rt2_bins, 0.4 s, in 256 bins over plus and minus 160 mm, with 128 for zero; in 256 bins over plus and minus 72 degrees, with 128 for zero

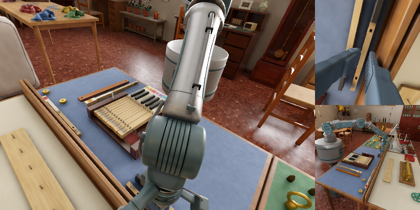R 773 99 768, 1 0 -100, 95 -32 1, 15. Base. Camera 920 119 1196, -76 -25 -60, -39 92 10

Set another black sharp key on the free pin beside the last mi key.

0 128 127 122 122 110 128 213 128 128 128
